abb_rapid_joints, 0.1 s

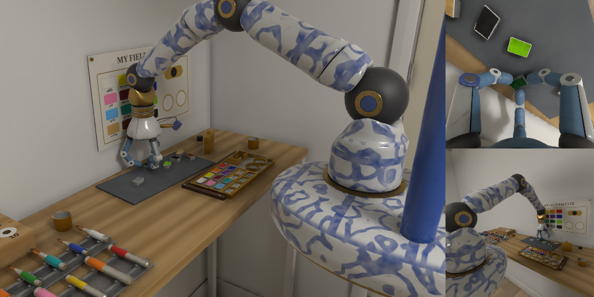R joints 1 58 4 71 -5 51 -100, 637 13 13, 0 0 -100, -24 97 0, 27, tips 0 -21 133, 19 11 133, -18 10 133. Torso joints 531. Base. Camera -77 761 474, 49 -79 -37, -85 -53 1
MoveAbsJ [1.2,57.8,4.4,71.3,-4.9,51.3,-99.9], vmax, fine, tool0;
g_MoveTo 26.7;
Set_thumb [0.0,-21.4,132.9];
Set_index [18.6,10.7,132.6];
Set_middle [-18.4,10.5,132.9];
Set_torso [531.5];
Set_base [0.0,0.0,0.0];

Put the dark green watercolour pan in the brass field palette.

MoveAbsJ [1.2,57.8,4.4,71.4,-4.9,51.0,-99.8], vmax, fine, tool0;
g_MoveTo 20.6;
Set_thumb [0.0,-17.0,132.9];
Set_index [15.6,8.7,132.6];
Set_middle [-14.4,8.0,132.9];
